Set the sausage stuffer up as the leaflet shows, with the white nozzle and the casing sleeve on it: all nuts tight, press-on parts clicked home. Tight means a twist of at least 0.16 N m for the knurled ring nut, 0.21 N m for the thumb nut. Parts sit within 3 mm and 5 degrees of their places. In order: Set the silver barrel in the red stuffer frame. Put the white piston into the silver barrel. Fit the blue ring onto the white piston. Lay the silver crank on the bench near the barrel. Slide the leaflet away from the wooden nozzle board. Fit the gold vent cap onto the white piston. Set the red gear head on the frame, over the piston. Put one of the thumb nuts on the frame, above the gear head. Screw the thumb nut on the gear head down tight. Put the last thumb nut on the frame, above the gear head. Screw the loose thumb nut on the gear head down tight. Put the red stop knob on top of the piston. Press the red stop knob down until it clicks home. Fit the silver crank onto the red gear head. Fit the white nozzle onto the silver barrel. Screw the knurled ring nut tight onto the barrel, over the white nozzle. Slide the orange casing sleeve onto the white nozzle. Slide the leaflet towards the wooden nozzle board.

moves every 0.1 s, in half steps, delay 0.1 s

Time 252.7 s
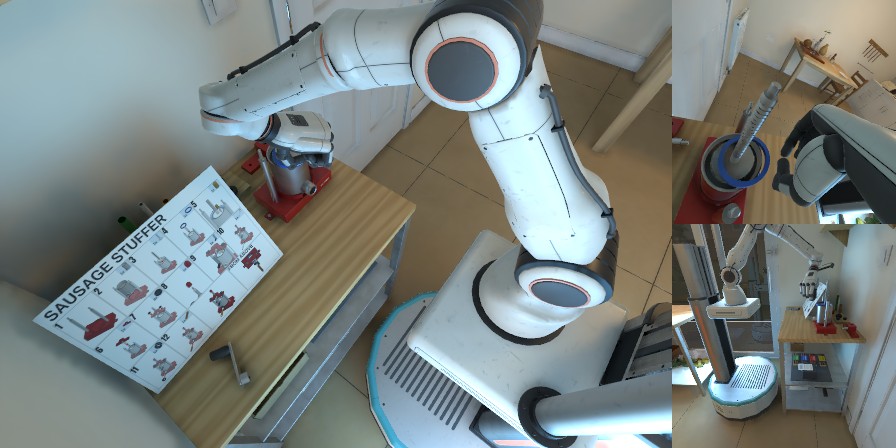C559 R473664395497600507588500547000t524553654i526579657m509561605r486557594l470555584e530551333

Rr500500501l500500501
R503506501500502500500
R503512501
R501520502
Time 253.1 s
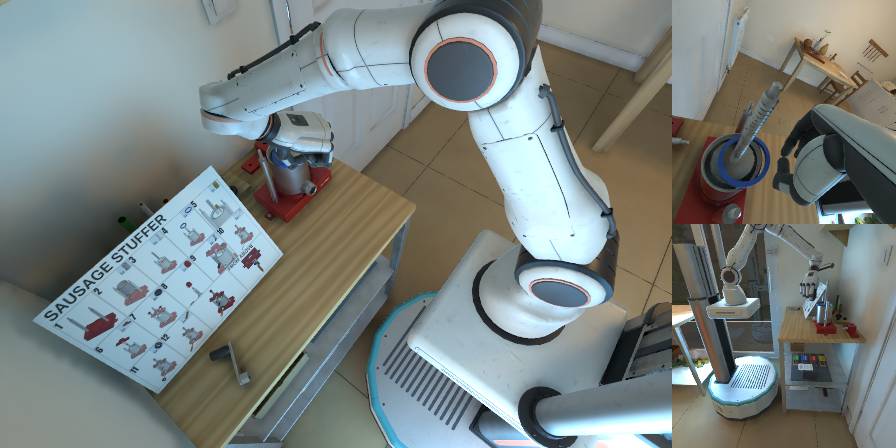C559 R473664395497600506588500547000t524554655i526579656m509562606r486557594l470555584e530551333

R501524502
R503522501
R503514501498502501500
R502506499
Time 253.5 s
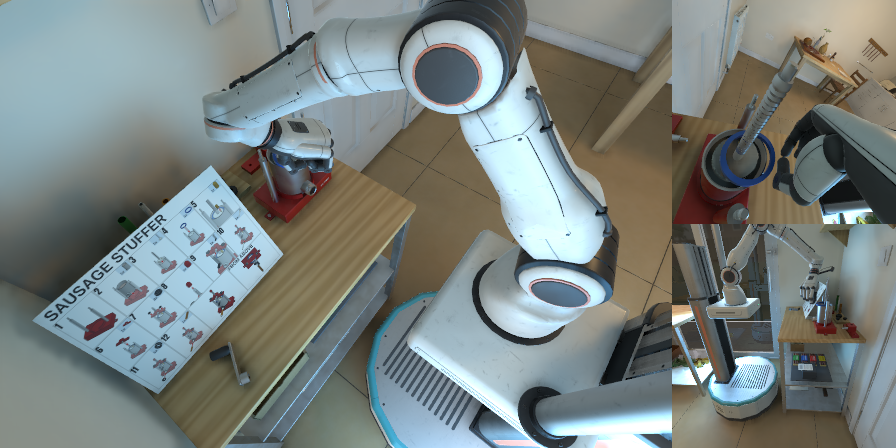C559 R473669396497600506589500547000t524554655i526579656m509562606r486557594l469555585e528553334

hold
hold
R503498501
hold
R499498503
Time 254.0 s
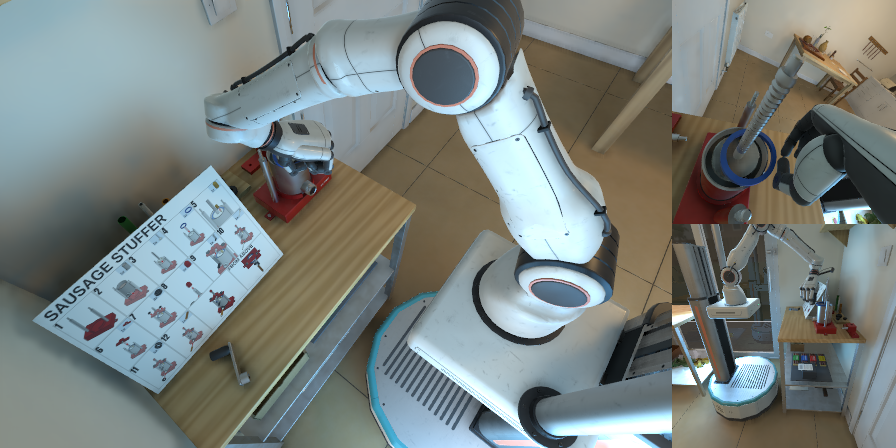C559 R473670396497600506589500546000t524554655i526579656m509562606r486557594l469555585e528553335

R496498505500498500500
R495498506
R495496506
R495496506503500501500m499500500
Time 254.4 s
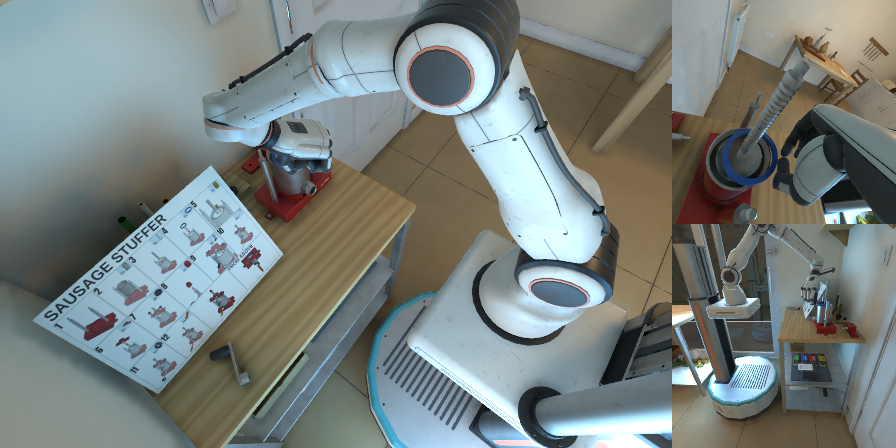C559 R472670397497600505589500546000t524554655i526579656m509562606r486557594l469555585e527554335

R493496505i501500500
R493496505
R495494506
R496494508
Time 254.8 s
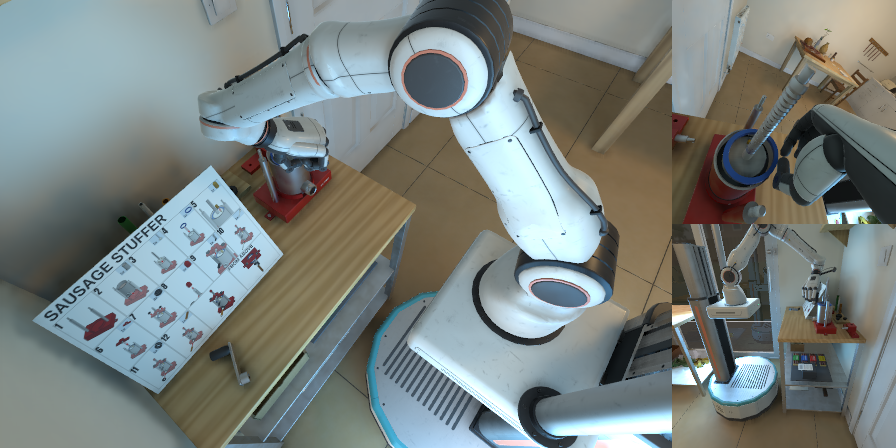C559 R470670398497600507589500546000t524554655i527579656m508562606r486557594l469555585e526555335

R496494505
R496496505i499500500
R495498506
R495498506
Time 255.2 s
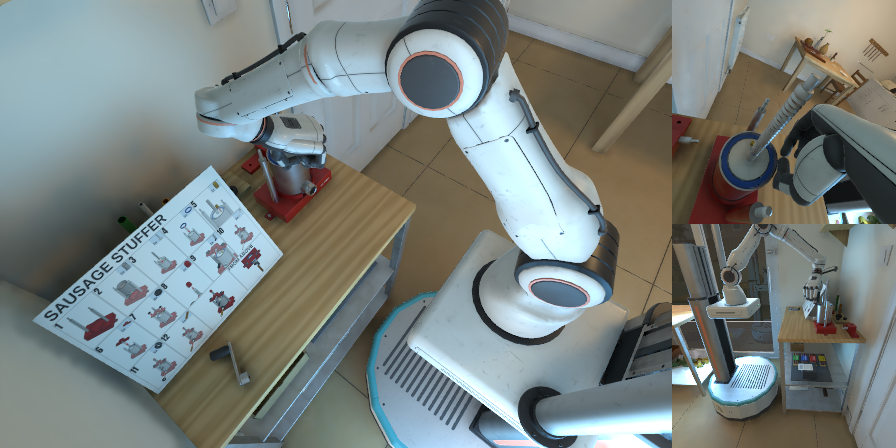C559 R468669399497600507589500546000t524554655i527579656m508562606r486557594l469555585e525556336

R495498506
hold
R500498500
hold
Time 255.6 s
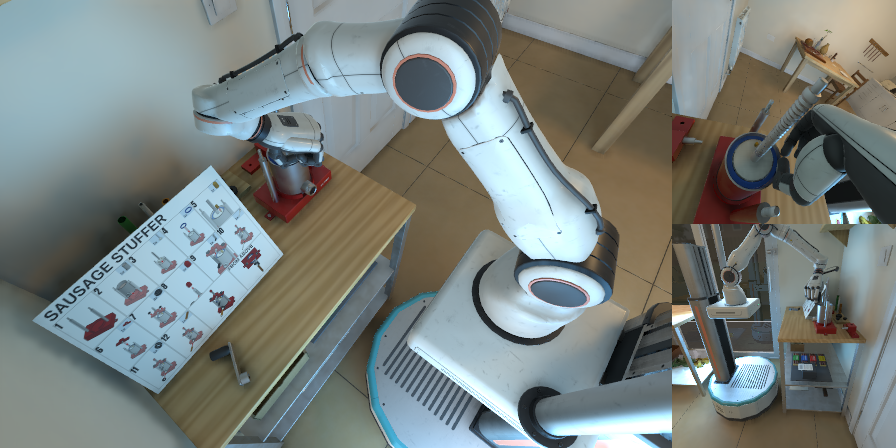C559 R467669400497600507589500546000t524554655i527579656m508562606r486557594l469555585e524557337

Ri501500500
hold
R504494499
R508488497
R512480492i499500500
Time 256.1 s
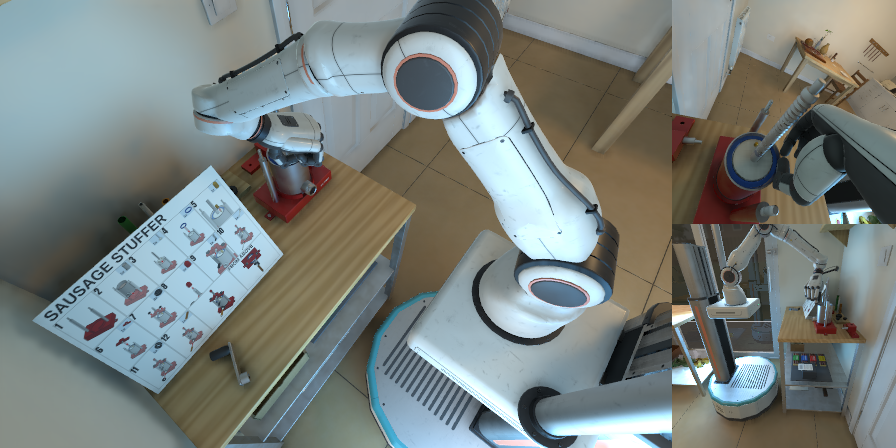C559 R467668400497600507589500546000t524554655i528579657m508562606r486557594l469555585e524557337

R515474490
R518466487
R518460487
R516464489
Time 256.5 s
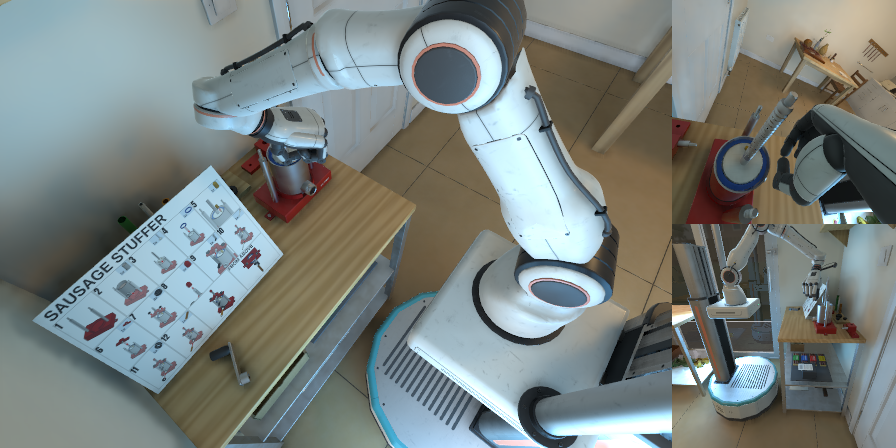C559 R470663398496600507588500547000t524554655i527579657m508562606r486557594l469555585e528553334

R513474491
R508486494
hold
hold
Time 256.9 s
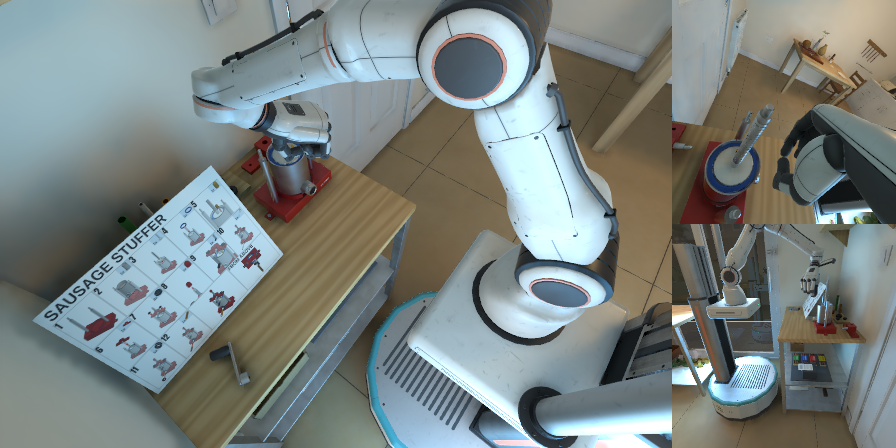C559 R472657396496600507588500547000t524554655i527579657m508562606r486557594l469555585e532550332

hold
R503498501
Rt500495506i500504505m499500505
Rt499477518i498529520m498503527
Rt499456522i501552522m498532558
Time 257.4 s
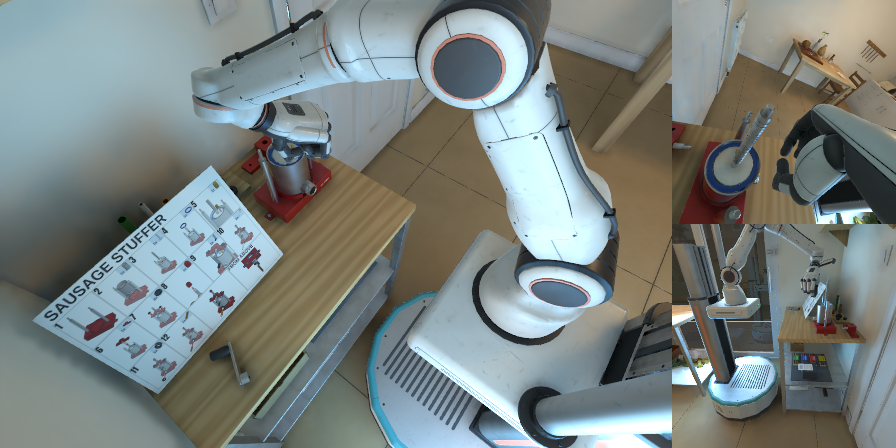C559 R472657396497600507589500547000t524550659i527583661m507561610r486557594l469555585e532550332

Rt497444513i504557511m500576562
Rt500459503i505535499m501572539
Rt499476497i507514497m501544510
Rt499490498i505504499m501520500
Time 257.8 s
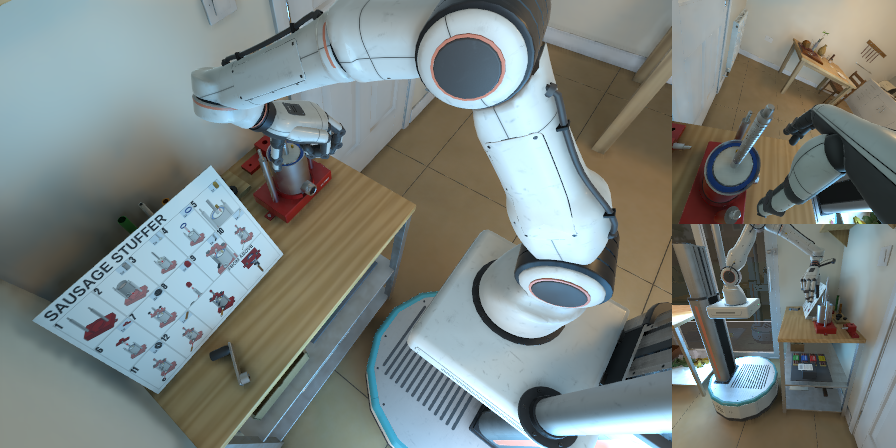C559 R472658396497600507589500546127t523491677i531644679m507634678r486557594l469555585e532550332

Ri503506498m501512500
hold
R501500497500496500500t500503501i500498500m501496500
R495504482501484497500t500508502i499493500m501489500
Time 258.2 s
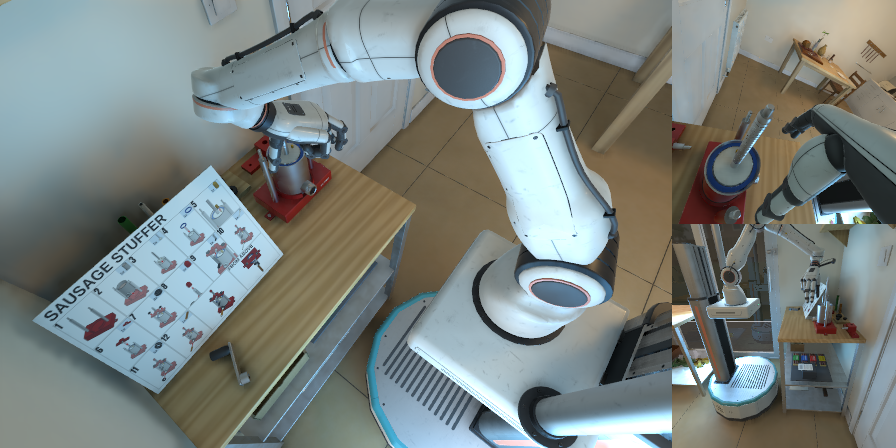C559 R472658396497600507588500547136t521485675i534645678m508649678r486557594l469555585e532550332

R487508460502472496500t500513501i499492499m500489500
R481514438504456492500t500513501m500488500
R475520422505444489500t500509499i500493499m500488500
R472522417506440488500t500509500i500489500m500488500
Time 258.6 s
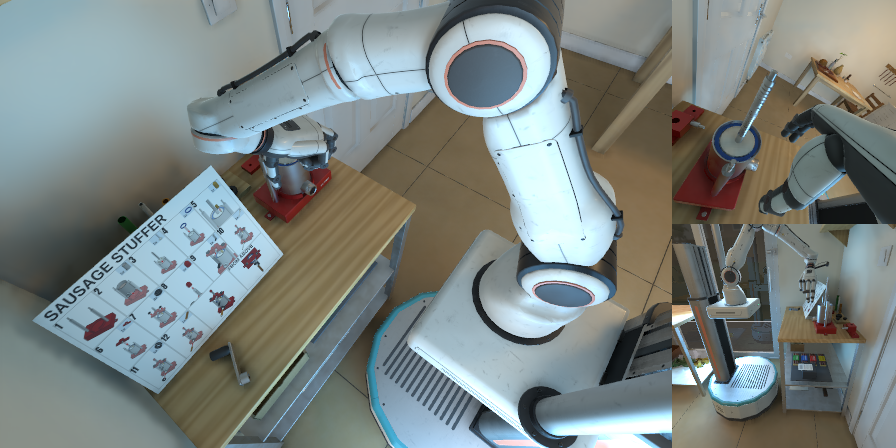C559 R469660386500600508573495568113t521500677i533635678m509633678r486557594l469555585e533548327

R474522416506440488500t500510500i500488500m500488500
R475524418505440489500t500511500i500488500m500488500
R475524418503440491500t500510500i500488500m500488500
R475522418503440491500t500509500i500488500m500488500
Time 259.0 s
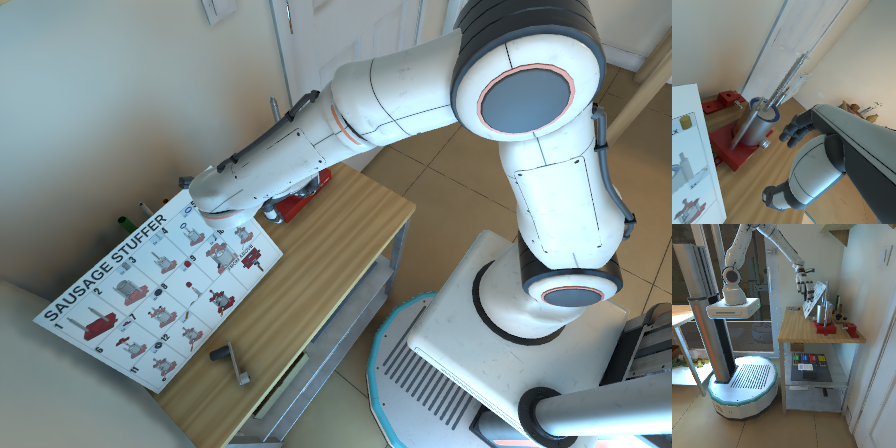C559 R463666369504599514534485593085t521512677i533619678m509617678r486557594l469555585e534545317

R475522418505440489500t500509500i500488500m500488500
R478522418505442489500t500509500i500488500m500488500
R476522417503440491500t500510500i500488500m500488500
R475522418503438491500t500510500i500489500m500494500
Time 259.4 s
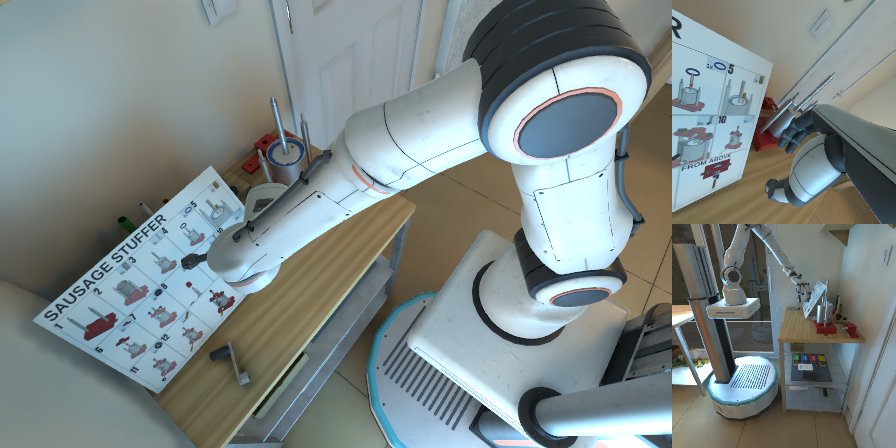C559 R457671351505598521489480597057t521523677i533603678m509601678r486557594l469555585e537544310

R476524419503440491500t500511500i500495500m500495500
R476524419503440491500t500511500i500496500
R475522418502440489500t500502499m500496499r500500499
R475522418502440489500t500501500m500499500r499500500
